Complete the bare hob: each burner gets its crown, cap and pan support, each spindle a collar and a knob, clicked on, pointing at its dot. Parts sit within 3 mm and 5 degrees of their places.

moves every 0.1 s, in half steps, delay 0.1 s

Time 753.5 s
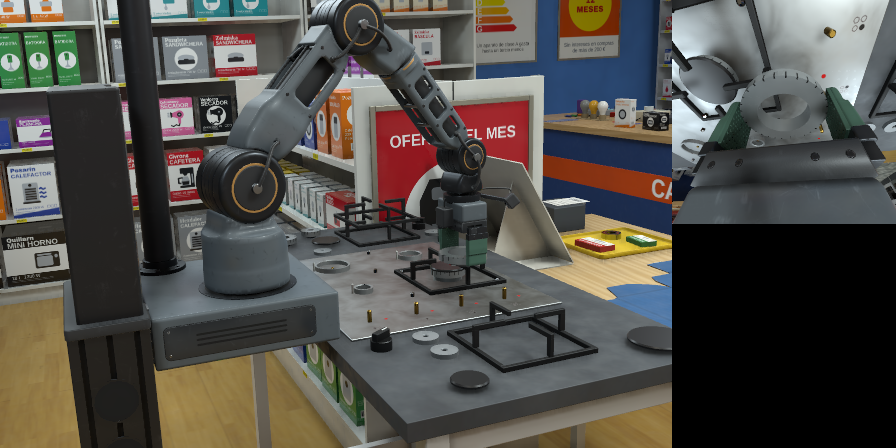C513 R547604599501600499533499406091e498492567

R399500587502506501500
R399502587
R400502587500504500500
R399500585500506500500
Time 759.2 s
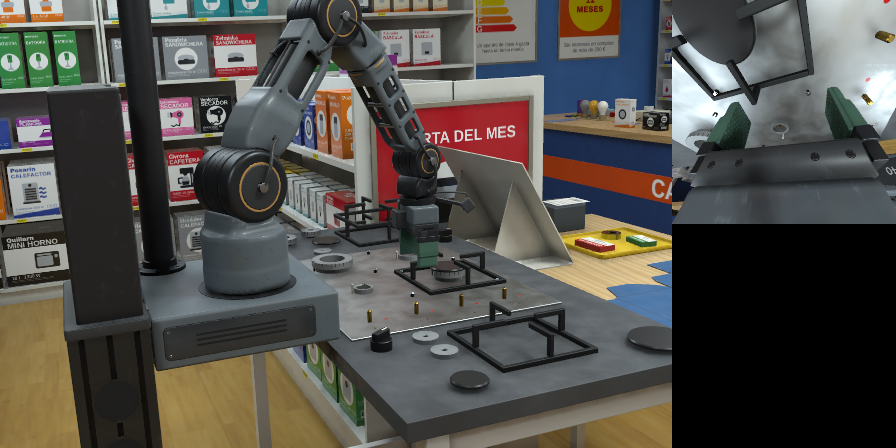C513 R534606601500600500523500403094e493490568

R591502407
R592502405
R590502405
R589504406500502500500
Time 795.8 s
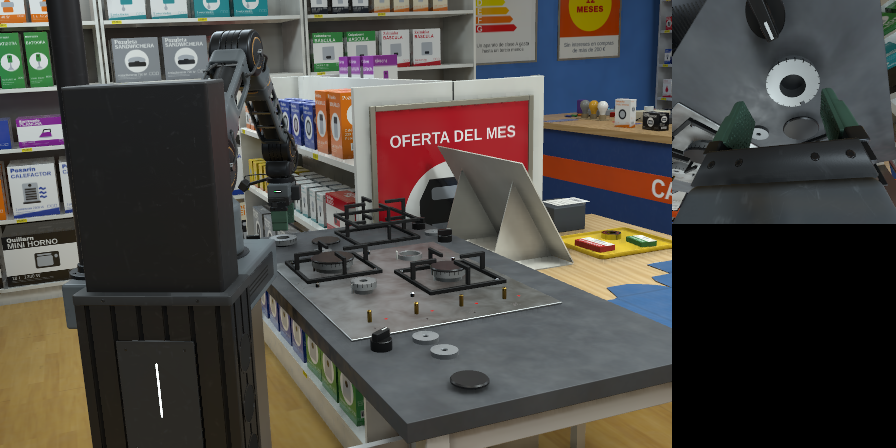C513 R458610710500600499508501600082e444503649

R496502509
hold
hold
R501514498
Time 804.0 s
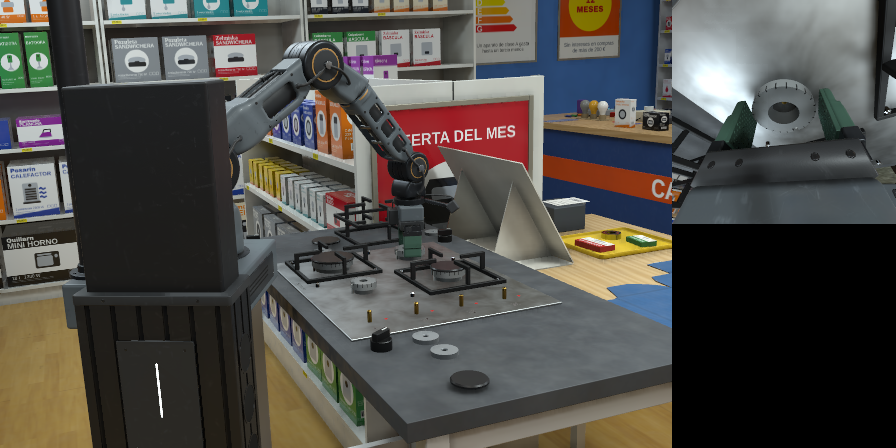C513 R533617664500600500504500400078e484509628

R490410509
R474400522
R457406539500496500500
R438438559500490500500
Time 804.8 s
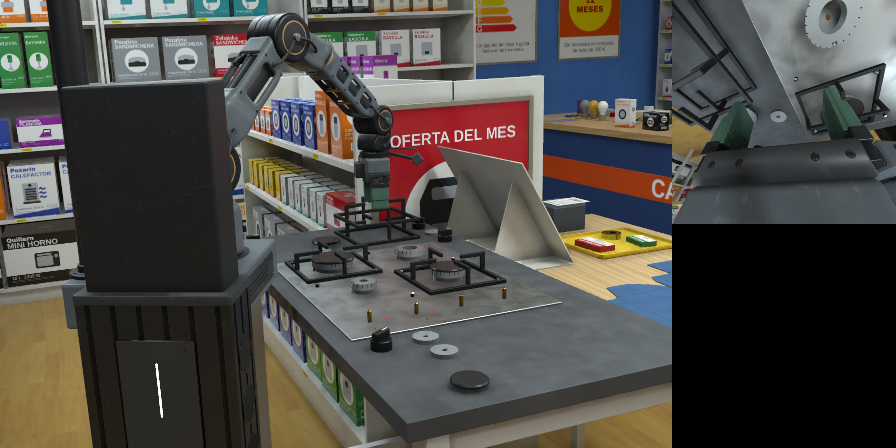C513 R513593682500600500514500401087e468495629

R413516582500478500500
R413520582499480502500
R417526579499480502500
R428546568502482501500
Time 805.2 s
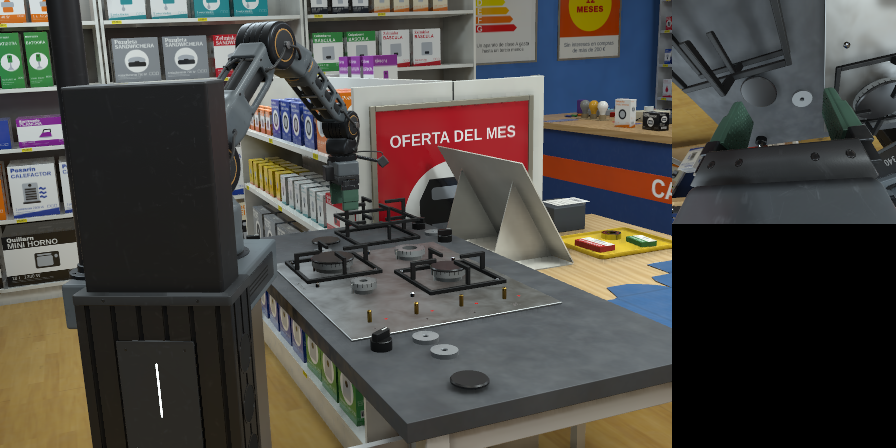C513 R495597700500600499530499404087e461499638

R442564552502486501500
R467564530502490501500
R488548514
R499526502
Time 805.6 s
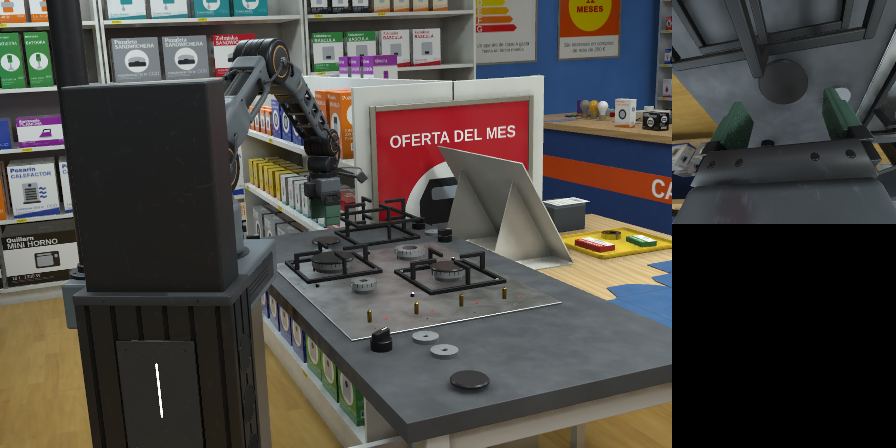C513 R485609709500600500539500408087e457507648

R500508500500500500500
hold
hold
R503516499
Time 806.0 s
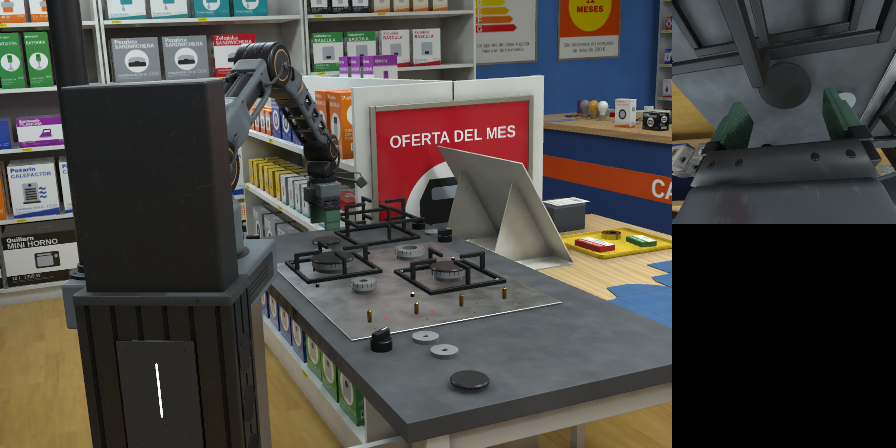C513 R485611709500600500539500408087e457508649

R503532499
R500542500
R500540500
R500534500
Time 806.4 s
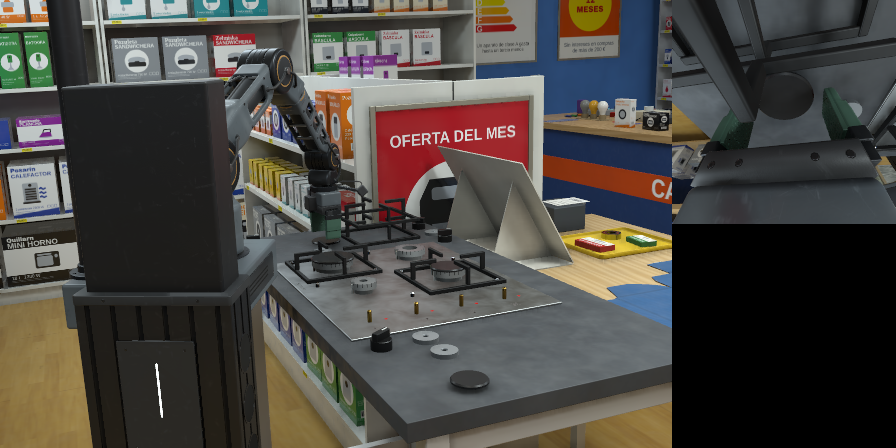C513 R485617709500600500539500408087e458512651

R500526500
R500514500
hold
hold
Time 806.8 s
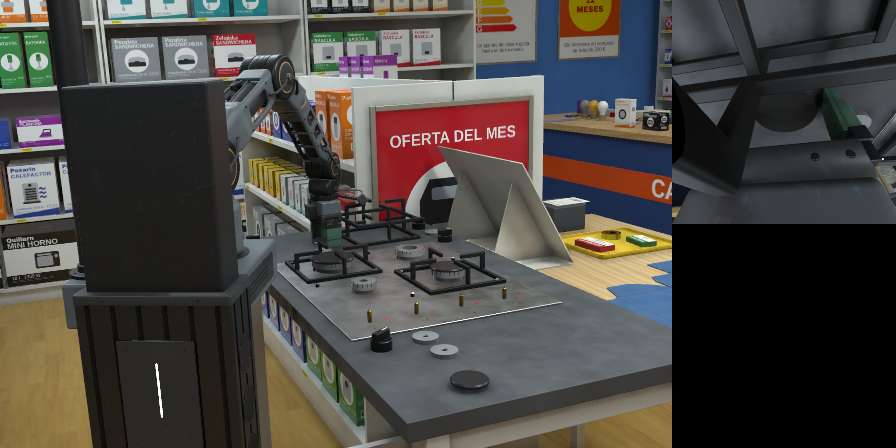C513 R485622709500600500539500408087e459515653

R500500500500500500474
hold
hold
hold
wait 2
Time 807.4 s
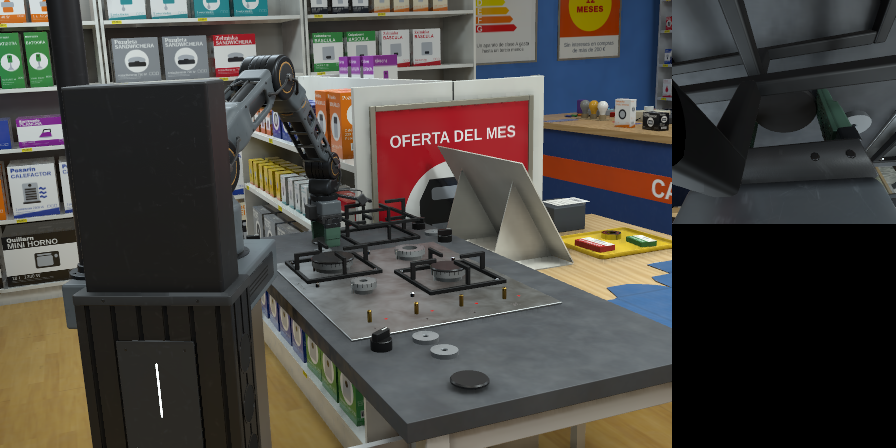C513 R485622709500600500539500408073e459515653

hold
hold
R500478500
R501452498
R504416495
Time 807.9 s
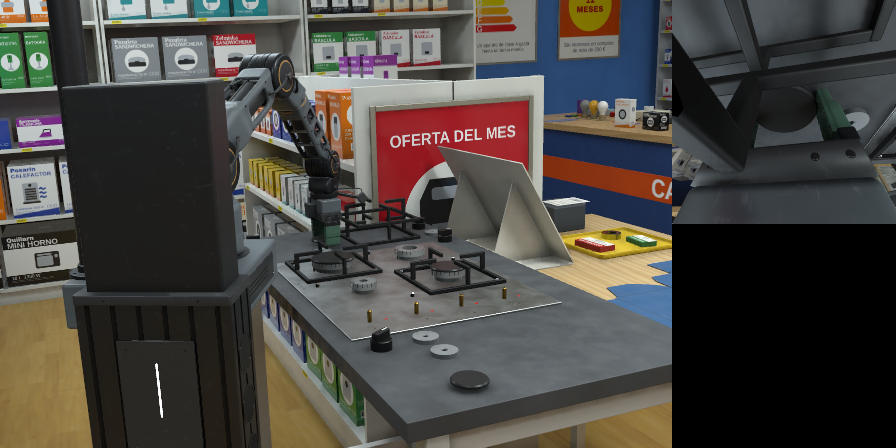C513 R485619709500600500539500408073e459514652

R510392491
R523380479
R539388462500498500500
R565430440
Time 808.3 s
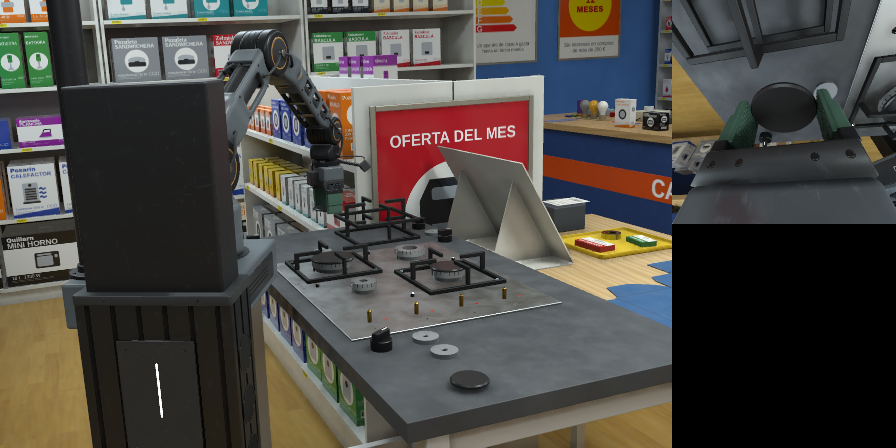C513 R488597706500600500539500408073e457502644

R585476422
R595512413
R596526411498498499500
R593532412
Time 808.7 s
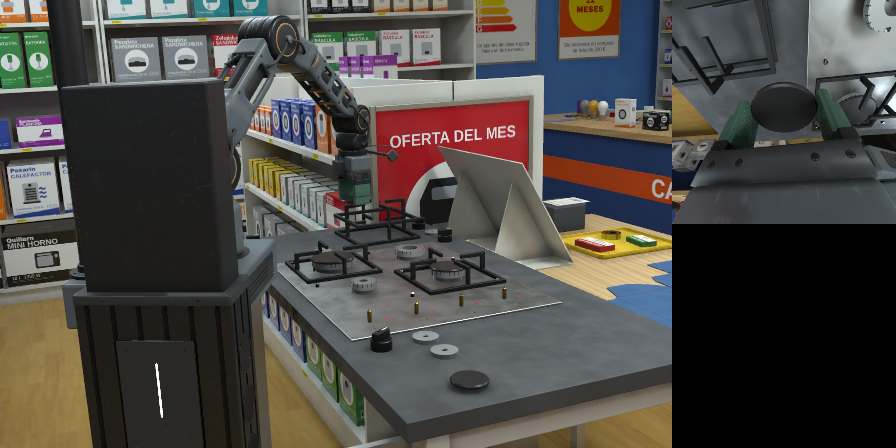C513 R508594687500600500540500408073e465496633

R593536412500498500500
R592536414500498500500
R587532418
R569524435499498497500
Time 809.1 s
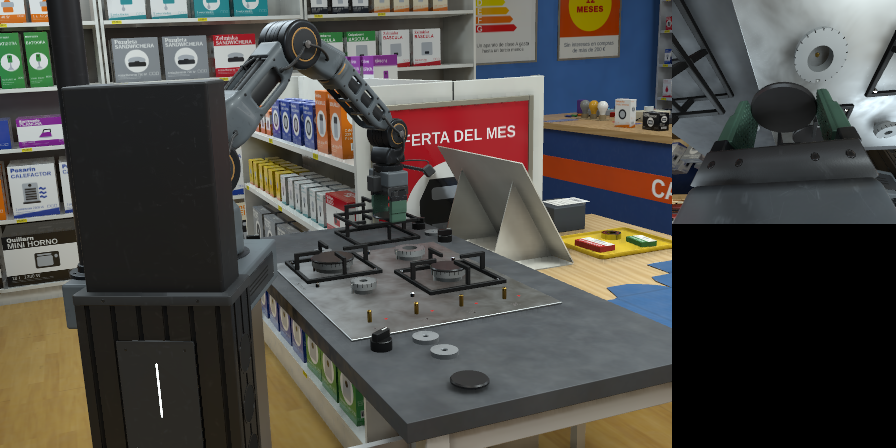C513 R527602670499600500541500409073e476500627

R548516457
R523506479
R507502494500500500500
hold
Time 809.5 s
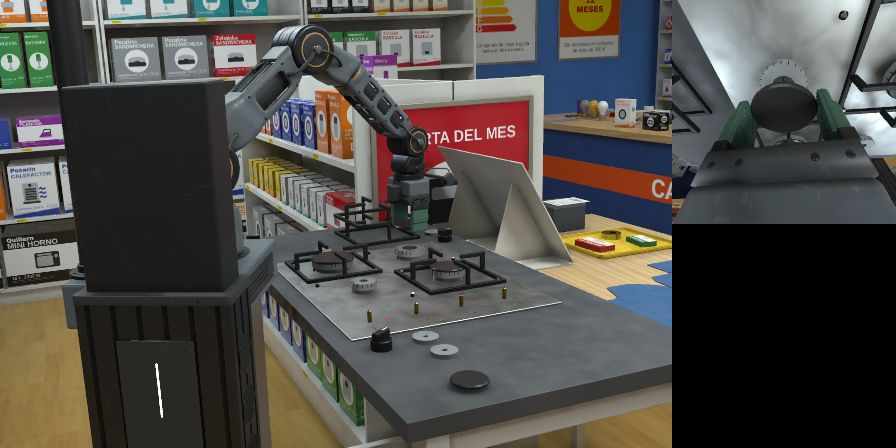C513 R534604664500600500542500409073e479502625

hold
R499516502
R500536500
R500550500
R500550500
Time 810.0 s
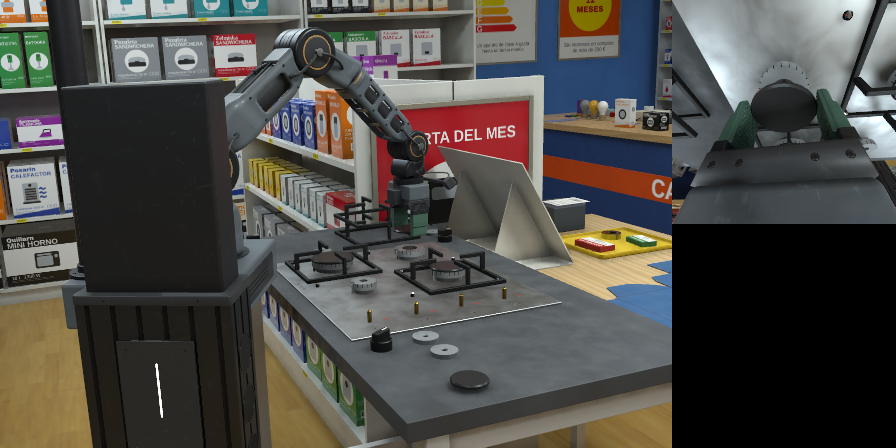C513 R533608664500600500542500409073e481504626

R498540499
R499528502
R500514500
R500504500
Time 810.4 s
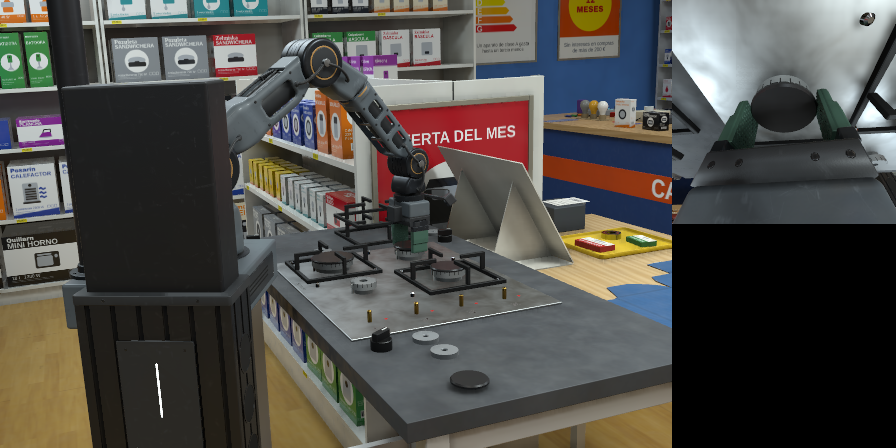C513 R533616664500600500542500409073e484508628

hold
hold
R500502500500500500510
R500502500500500500509
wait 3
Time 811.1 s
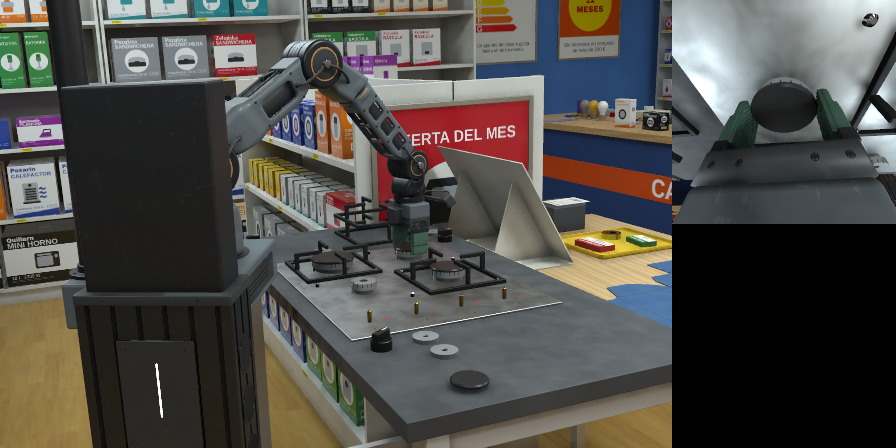C513 R533617664500600500542500409077e484509628

hold
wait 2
R500478500
R499456493
R501434466
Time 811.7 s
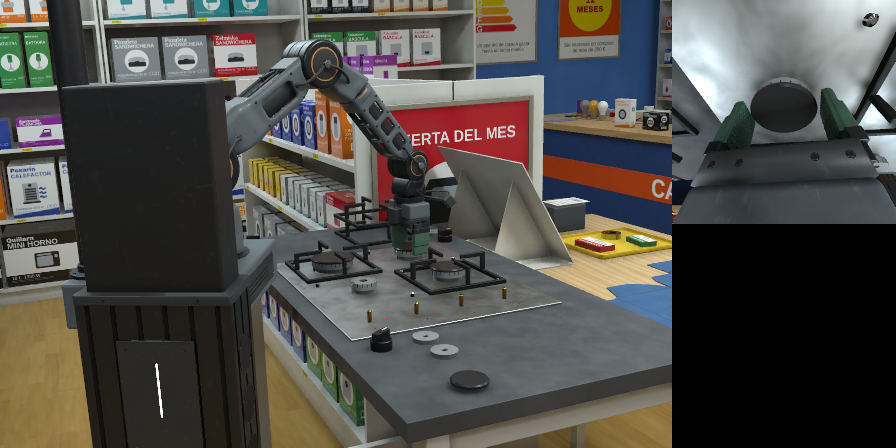C513 R533614664500600500542500409082e482506627

R502428432500500500487
R504448398
R503478379
R503500368
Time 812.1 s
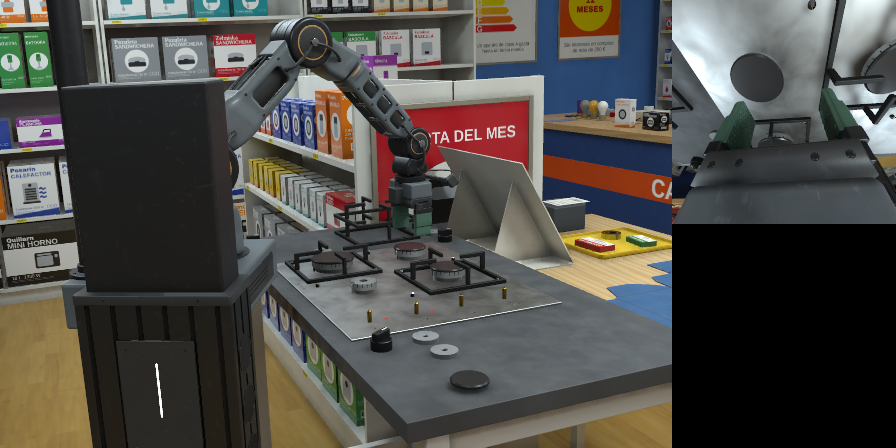C513 R534603651500600500542500409082e479497618

R504508366
R502508365
R503508363500502500500
R503508363
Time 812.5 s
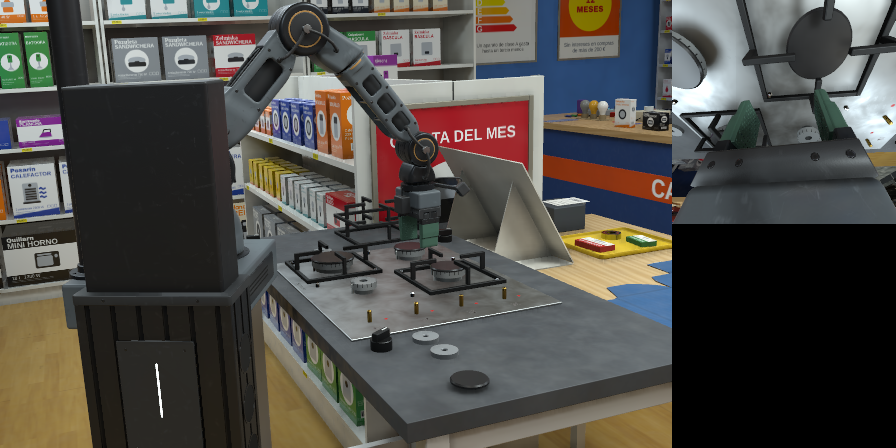C513 R534603620500600501542501409069e479491602

R503510363
R505510364
R503510363497502501500
R503508363
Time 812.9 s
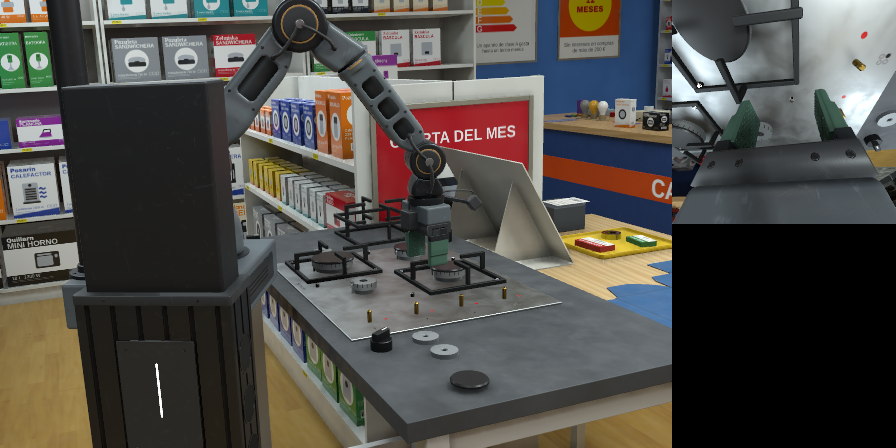C513 R535605591500600501541501409069e480491589

R502508365
R503508363
R503510363
R503508363
